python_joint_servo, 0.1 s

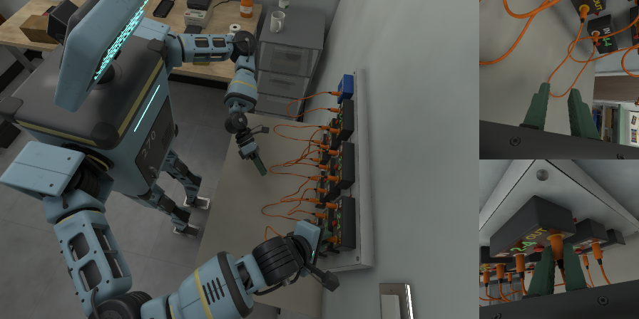R joints 96 48 -79 87 84 -47 53, 643 -218 287, 64 45 -62, 1 -81 -59, 13. L joints 87 37 -108 120 4 -43 144, 457 22 104, 65 -58 -50, 0 -66 76, 25. Torso joints 512. Base. Camera 449 -366 896, -10 46 -88, 98 22 0
right.servo_j([1.676, 0.832, -1.374, 1.511, 1.466, -0.823, 0.922])
right.gripper.move(0.013)
left.servo_j([1.522, 0.652, -1.893, 2.093, 0.078, -0.757, 2.506])
left.gripper.move(0.025)
torso.move(0.512)
base.move(0.000, 0.000, 0.000)

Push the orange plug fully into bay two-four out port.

right.servo_j([1.672, 0.797, -1.370, 1.443, 1.474, -0.813, 0.885])
right.gripper.move(0.000)
left.servo_j([1.524, 0.649, -1.894, 2.078, 0.085, -0.744, 2.504])
